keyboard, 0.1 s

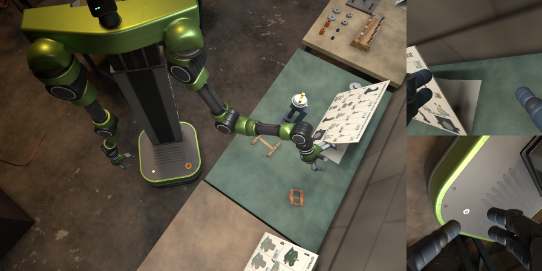R -537 1639 517, 52 84 13, 44 -40 80, 29, tips 0 -24 145, 12 23 147, -12 23 146. L 543 1060 346, 84 54 -1, -36 56 -75, 94, tips 0 56 145, 12 -55 147, -12 -55 147. Base. Camera 2042, -2 92 40, 100 2 0

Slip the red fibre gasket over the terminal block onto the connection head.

R> x1 L> a4 f8 s7 i6 e7 l5
